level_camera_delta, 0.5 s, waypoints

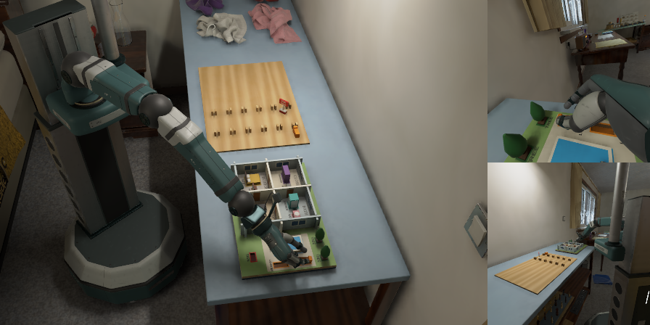R 179 1154 735, 78 61 8, 9 2 -100, 9, tips 15 29 125, 15 64 126, 6 43 74. Base. Camera 1214, 0 72 69, 100 0 0

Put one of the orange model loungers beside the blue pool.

R490500482498502498501t500500500i500500500m500500500 B500500500
